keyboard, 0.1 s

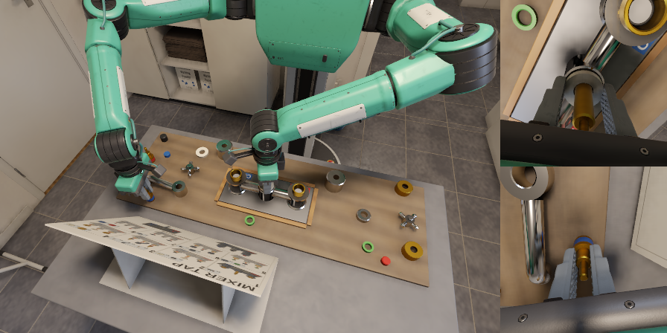R -331 683 421, 0 100 0, -13 0 -99, 15. L 16 651 424, 0 100 1, -6 -1 100, 39. Base. Camera 730, -4 80 59, 100 4 0

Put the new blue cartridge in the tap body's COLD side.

R> x15 L> d1 f1 w1 x10
